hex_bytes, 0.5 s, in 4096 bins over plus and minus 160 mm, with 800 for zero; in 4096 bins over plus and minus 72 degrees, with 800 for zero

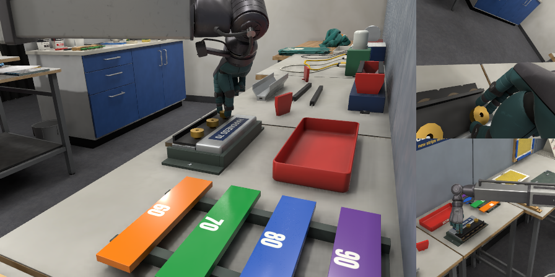R 33 202 731, 0 100 0, -23 0 97, 20, tips 16 28 122, 24 64 123, 5 64 123, -7 28 65, -17 31 57. Base. Camera 262, -1 35 94, 100 4 0

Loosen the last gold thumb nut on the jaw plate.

8037F67A98047FF86EA327F879A8037FF88180680086A8038017FF8217FA7F2820800800800
